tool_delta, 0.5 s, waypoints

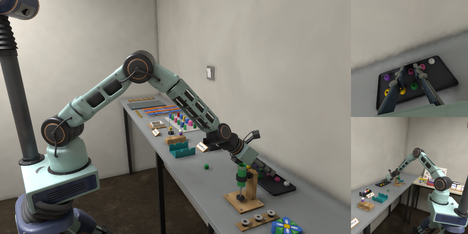R 352 480 821, 74 64 20, 27 -1 -96, 27. Base. Camera 516, -1 30 96, 100 3 0

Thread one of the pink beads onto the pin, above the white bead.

R496499505500500500500 B500500500
